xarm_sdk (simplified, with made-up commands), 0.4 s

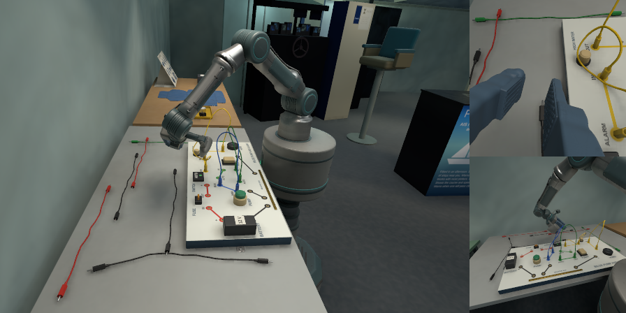R 480 334 138, 29 -71 -64, -95 -16 -26, 27. Base. Camera 56 1347 629, 17 -88 -44, -97 -22 7
arm.set_servo_cartesian([480.5, 333.6, 137.6, -158.1, -46.4, -96.9])
arm.set_gripper_position(256)
base.move(0.0, 0.0, 0.0)

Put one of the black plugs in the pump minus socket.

arm.set_servo_cartesian([490.1, 324.1, 68.0, -188.5, -59.3, -58.0])
base.move(0.1, -0.2, 0.0)
